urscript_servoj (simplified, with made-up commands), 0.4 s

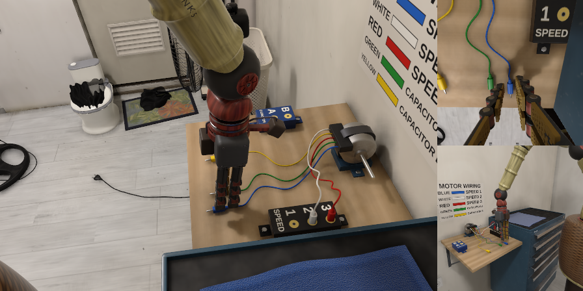R joints -23 37 13 104 5 31 -157, 511 220 50, -11 0 -99, -8 -100 1, 21. Torso joints 345. Camera 441 -215 618, 11 70 -70, 97 -24 -9
servoj([-0.4047, 0.6524, 0.2223, 1.8228, 0.0895, 0.5392, -2.7388])
rq_move(215)
set_torso([0.345])

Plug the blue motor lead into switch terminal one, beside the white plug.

servoj([-0.4004, 0.6640, 0.2274, 1.8169, 0.1019, 0.5314, -2.7563])
